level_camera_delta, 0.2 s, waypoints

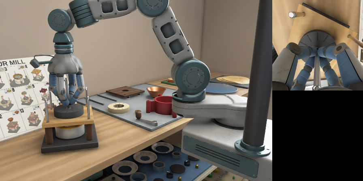R -234 248 811, 0 100 0, 13 0 99, 9, tips 0 -14 157, 13 0 156, 0 13 157, -15 0 157. Base. Camera 397, 0 26 97, 100 0 0

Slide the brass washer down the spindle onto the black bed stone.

R501510500500500500491t500503499i495500498m500495497r506500497 B500500500
